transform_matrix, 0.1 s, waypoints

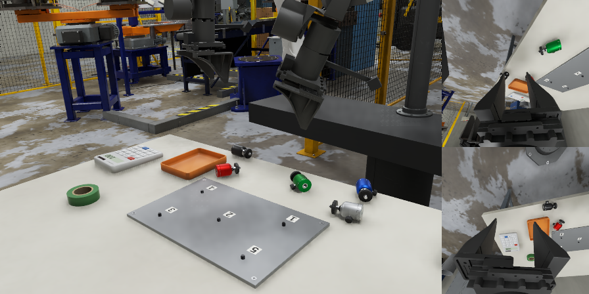R 353 -336 180, 6 -1 -100, 17 99 0, 75. L 353 -40 119, 16 -38 -91, 76 63 -13, 44. Camera 973 473 354, -57 -75 -34, -78 62 -5
right matrix: -0.984 0.168 0.060 0.353 0.167 0.986 -0.014 -0.336 -0.061 -0.004 -0.998 0.180; gripper: 0.075
left matrix: -0.629 0.762 0.155 0.353 0.675 0.634 -0.376 -0.040 -0.385 -0.132 -0.913 0.119; gripper: 0.044

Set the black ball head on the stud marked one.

right matrix: -0.981 0.183 0.063 0.355 0.183 0.983 -0.011 -0.350 -0.064 0.001 -0.998 0.180
left matrix: -0.393 0.911 0.124 0.373 0.766 0.399 -0.505 -0.105 -0.509 -0.104 -0.854 0.089
